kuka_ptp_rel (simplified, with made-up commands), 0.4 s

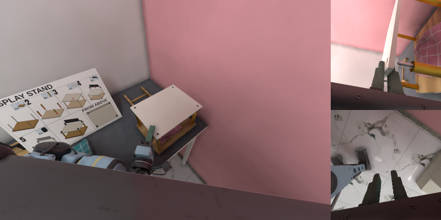R joints 31 48 -105 87 3 -38 99, 65 -316 503, 0 -1 -100, -1 -100 1, 22. L joints 57 33 -100 132 -58 -100 -2, 383 98 969, 100 -3 1, 1 0 -100, 8. Torso joints 473. Base. Head 8 50. Camera 145 11 1388, 64 9 -77, 14 -99 0

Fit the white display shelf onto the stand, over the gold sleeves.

L: PTP_REL {A1 -0.86, A2 0.09, A3 0.09, A4 -1.01, A5 -0.69, A6 0.66, A7 0.75}
L: GRIP(0.3)
